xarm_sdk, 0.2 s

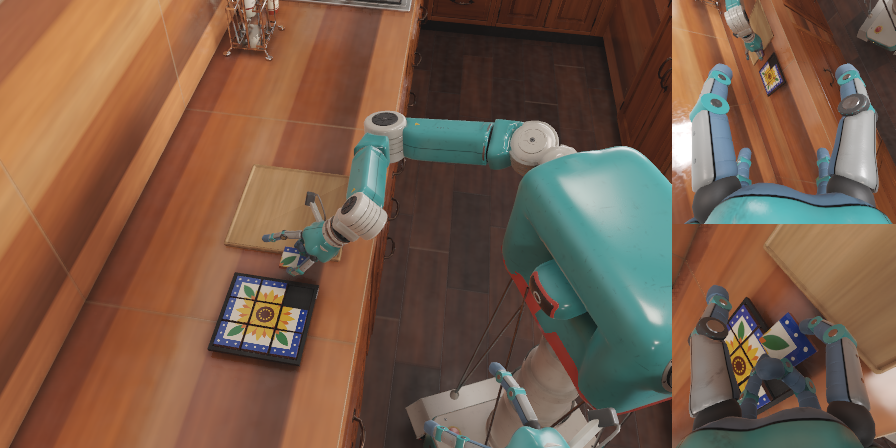R 560 -267 70, 57 -30 -77, -68 36 -64, 46, tips 0 -76 122, 31 0 125, 0 -17 79, -30 0 126. L 444 267 376, 14 -73 -67, -92 16 -37, 126, tips 0 73 123, 73 0 123, 0 -73 123, -73 0 123. Base. Camera 687 465 1076, -18 -61 -77, -96 28 0
right.set_servo_cartesian([560.4, -267.4, 69.7, -140.2, 0.0, -117.9])
right.set_gripper_position(307)
right.move_thumb(0.0, -76.2, 121.8)
right.move_index(31.3, 0.0, 125.2)
right.move_middle(0.0, -17.3, 79.1)
right.move_ring(-30.5, 0.0, 125.6)
left.set_servo_cartesian([444.0, 266.8, 375.7, -151.1, -40.3, -119.6])
left.set_gripper_position(850)
left.move_thumb(0.0, 72.7, 123.1)
left.move_index(72.8, 0.0, 123.1)
left.move_middle(0.0, -72.8, 123.1)
left.move_ring(-72.8, 0.0, 123.1)
base.move(0.0, 0.0, 0.0)

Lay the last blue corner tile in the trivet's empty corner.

right.set_servo_cartesian([561.7, -227.1, 62.9, -140.3, 0.0, -117.1])
right.set_gripper_position(310)
right.move_thumb(0.0, -76.9, 122.1)
right.move_index(24.4, 0.0, 123.7)
right.move_middle(0.0, -17.3, 78.9)
right.move_ring(-23.8, 0.0, 124.2)
left.set_servo_cartesian([443.8, 266.8, 375.8, -151.0, -40.3, -119.6])
